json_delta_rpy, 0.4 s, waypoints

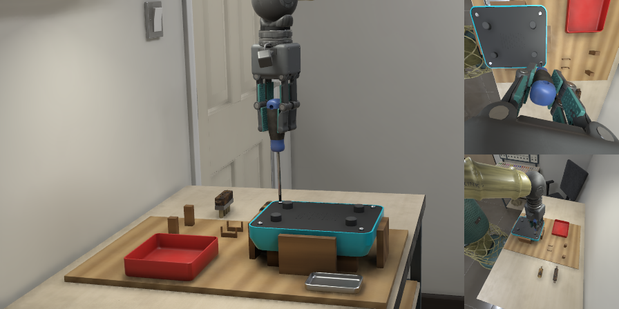R 677 -37 1103, 1 1 -100, 93 -37 0, 30. Base. Camera 394 1362 1339, 25 -95 -20, -97 -25 -4

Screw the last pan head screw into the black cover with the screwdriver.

{"arm": {"position": {"x": -0.2, "y": -0.5, "z": 9.1}, "rotation": {"roll": -0.4, "pitch": 0.2, "yaw": 24.8}, "grip": 0.00}, "base": {"forward": -0.1, "left": 0.2, "turn_left": 0.0}}
